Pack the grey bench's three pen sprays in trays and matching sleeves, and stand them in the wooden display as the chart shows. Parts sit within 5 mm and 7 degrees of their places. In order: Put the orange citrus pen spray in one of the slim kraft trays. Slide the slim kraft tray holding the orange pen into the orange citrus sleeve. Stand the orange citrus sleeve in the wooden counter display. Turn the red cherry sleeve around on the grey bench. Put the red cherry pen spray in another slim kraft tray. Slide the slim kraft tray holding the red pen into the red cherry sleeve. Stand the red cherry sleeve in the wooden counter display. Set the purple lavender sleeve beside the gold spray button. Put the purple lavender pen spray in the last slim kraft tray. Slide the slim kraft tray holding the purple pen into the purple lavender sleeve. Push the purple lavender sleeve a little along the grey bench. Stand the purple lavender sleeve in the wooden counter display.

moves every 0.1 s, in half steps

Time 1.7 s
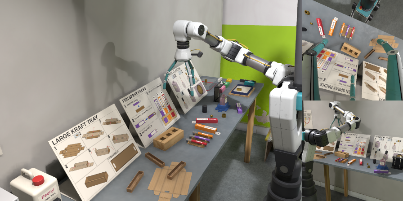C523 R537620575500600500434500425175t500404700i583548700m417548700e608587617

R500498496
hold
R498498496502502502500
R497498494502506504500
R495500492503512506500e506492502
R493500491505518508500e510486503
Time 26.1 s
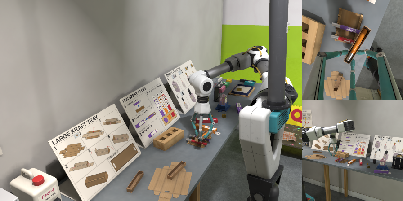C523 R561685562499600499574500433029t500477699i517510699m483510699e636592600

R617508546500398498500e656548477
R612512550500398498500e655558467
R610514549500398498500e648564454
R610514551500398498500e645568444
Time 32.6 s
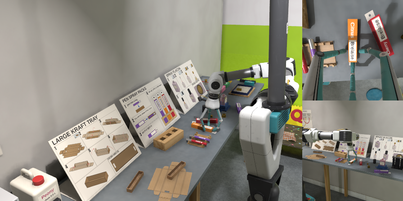C523 R578699610492599506591505541048t500470700i526516699m474516699e669606593

R477496514
R477496516
R475496514
R477496514
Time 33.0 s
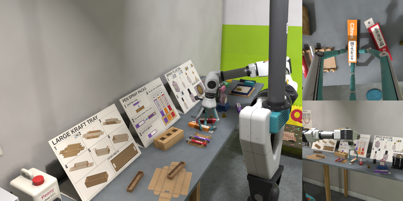C523 R573699613492599506591505541048t500470700i526516699m474516699e664605595

R485498509
hold
hold
hold
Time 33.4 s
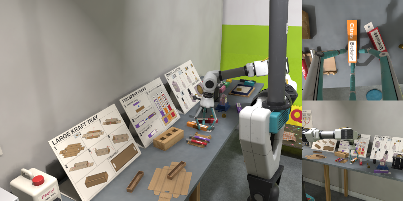C523 R571699615492599506591505541048t500470700i526516699m474516699e662604596

R511488489501512514500t500501500i500499500
R524482482501524530500t500503500i498498500m502498500
R534480479502538550500t500504499i495497499m505497499
R534484479501548562500t500501500i499499500m501499500
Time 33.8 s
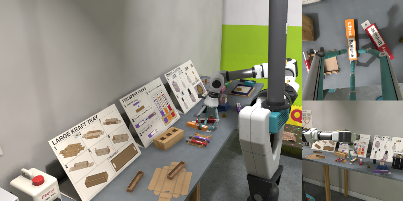C523 R574697613477597509594519530043t500472699i524514699m476514699e676609589

R525492484502556570500
R519496486502558574500i502501501e629572374
R513500487502558574500e609564377
R509502487504558575500e584548389
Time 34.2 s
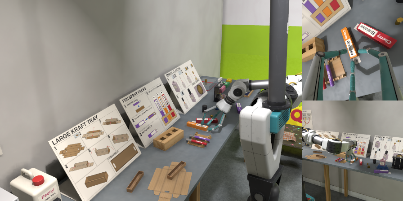C523 R575696612447582521585553502043t500472699i524514699m476514699e699621569

R507506489504556571500e569550397
R505504486502550568500e552590388
R501502486501542558500e534624382
R497502488500534546500e516634385
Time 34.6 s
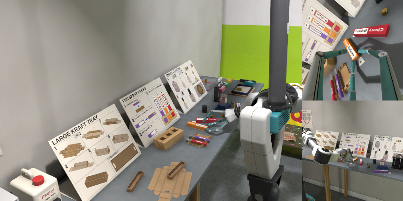C523 R576695612428552546548585479044t500472699i525514700m475514699e710636549

R495502492501522530500e503592422
Re499544462
hold
hold
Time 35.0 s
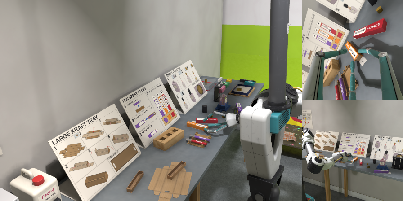C523 R575695612426542553534591475044t500472699i525514700m475514699e710649539

hold
R496506500
R492516503
R490520505
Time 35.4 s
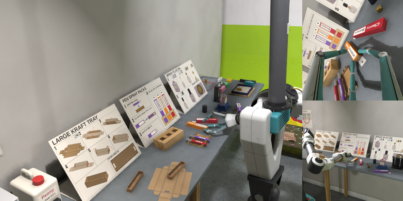C523 R574697613426542553534591475044t500472699i525514700m475514699e709650539

R492518503e494492522
Re498486518
hold
hold
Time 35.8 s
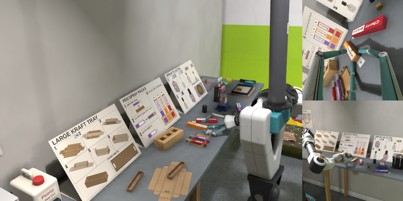C523 R574699613426542553534591475044t500472699i525514700m475514699e708650541

hold
Rt500505500i495498500m504498500
hold
Rt500505500i495497500
Rt500505500i496497500m503498500
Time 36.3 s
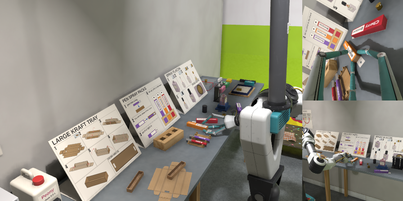C523 R574699613426542553534591475034t500477699i520512700m479512699e708649541

Rt500505500i496497500m503498500
Rt500505500i495497500m503498500
Rt500505500i499500500m499501500
Rt500505500
